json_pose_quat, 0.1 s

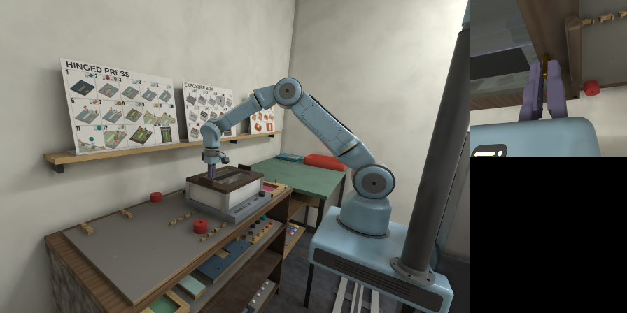R 633 154 975, 0 0 -100, 2 100 0, 6. Base. Camera 70 826 1254, 54 -82 -21, -83 -56 6
{"arm": {"position": [0.633, 0.154, 0.975], "rotation": [0.001, 0.008, 1.000, -0.001], "gripper": 0.006}, "base": [0.000, 0.000, 0.000]}

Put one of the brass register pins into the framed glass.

{"arm": {"position": [0.633, 0.154, 0.973], "gripper": 0.000}}
